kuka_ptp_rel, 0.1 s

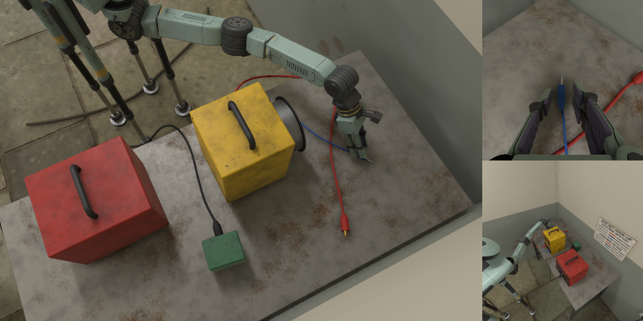R joints -29 91 65 36 109 70 -16, 1050 136 51, 58 -7 -81, 14 -97 19, 36. Torso joints 566. Base. Camera 1046 -412 1082, -23 26 -94, 77 63 -1

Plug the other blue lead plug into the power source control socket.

PTP_REL {A1 -0.12, A2 -0.63, A3 0.29, A4 0.53, A5 0.22, A6 -0.50, A7 -0.36}
